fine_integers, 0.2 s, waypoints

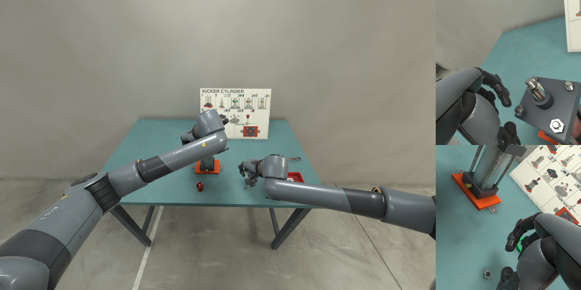R 542 -128 64, 0 1 -100, 95 32 0, 12, tips 17 26 107, 26 66 109, 6 44 75, -13 40 67. L 622 97 165, 1 0 -100, -62 -79 -1, 12, tips 18 -26 107, 26 -65 109, 6 -44 75, -13 -41 67. Base. Head 0 42. Camera 133 0 633, 74 0 -67, 0 -100 0
54242,-12773,6396,-18235,-25515,-114,1201,1727,2643,10720,2572,6624,10896,560,4362,7480,-1308,3999,6679,62186,9725,16519,-29602,10266,-168,1175,1772,-2645,10745,2564,-6537,10871,560,-4402,7526,-1314,-4063,6665,0,0,0,9,7331

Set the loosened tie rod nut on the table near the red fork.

54224,-12940,6406,-18229,-25511,-117,1182,1738,2627,10715,2570,6647,10893,560,4384,7449,-1324,4004,6634,62362,9633,16488,-29599,10259,-160,1214,1815,-2708,10744,2561,-6599,10853,560,-4399,7508,-1295,-4066,6655,4,0,-1,19,7332
